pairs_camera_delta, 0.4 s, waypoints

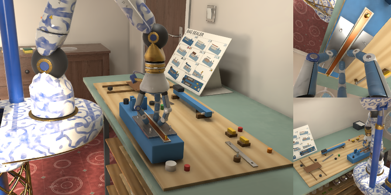R 24 67 978, -1 96 26, 96 -7 29, 31, tips 0 -24 146, 20 12 146, -21 12 147. Base. Camera 470, 2 -95 -32

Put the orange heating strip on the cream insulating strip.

position x=+0 y=-12 z=-4 grip=+3 thumb thumb_x=+0 thumb_y=+0 thumb_z=+0 index index_x=+4 index_y=+1 index_z=+1 middle middle_x=+0 middle_y=+0 middle_z=+0 | base forward=+0 left=+0 turn_left=+0.0
